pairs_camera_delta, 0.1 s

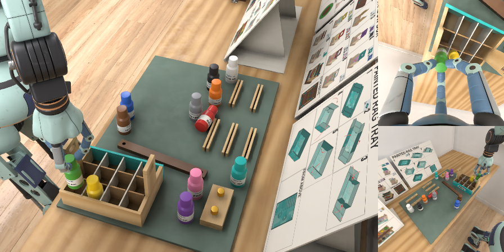R -246 66 868, -1 70 71, 88 34 -32, 20, tips 0 -18 146, 16 9 145, -15 9 145. Base. Camera 821, 2 -70 -72

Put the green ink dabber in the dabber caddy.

position x=-1 y=+6 z=+6 grip=-15 thumb thumb_x=+0 thumb_y=+11 thumb_z=-5 index index_x=-12 index_y=-8 index_z=-7 middle middle_x=+12 middle_y=-9 middle_z=-8 | base forward=+0 left=+0 turn_left=+0.0
